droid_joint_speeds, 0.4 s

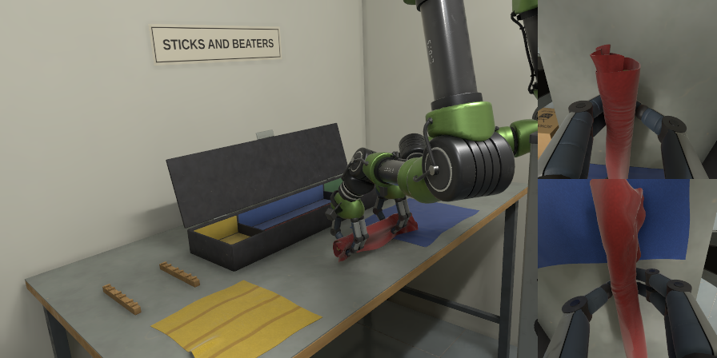R joints -34 -23 109 -27 -54 -136, 339 -95 846, 0 0 -100, -100 0 0, 10, tips 0 -14 145, 12 13 146, -12 14 147. L joints -31 -24 110 -25 -52 -140, 341 106 847, 0 0 -100, 100 0 0, 0, tips 0 5 143, 12 -7 145, -12 -9 145. Torso joints 750. Base. Camera -289 933 1295, 72 -65 -24, -68 -73 -8

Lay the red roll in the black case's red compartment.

[-0.02, 0.01, 0.00, -0.01, -0.02, 0.02, 1.00, 0.000, 0.000, 0.000, 0.000, 0.000, 0.000, 0.000, 0.000, 0.000, 0.02, -0.01, 0.00, 0.02, 0.02, -0.02, 1.00, 0.000, 0.000, 0.000, 0.000, 0.000, 0.000, 0.000, 0.000, 0.000, 0.000, 0.000, -0.173, 0.000]
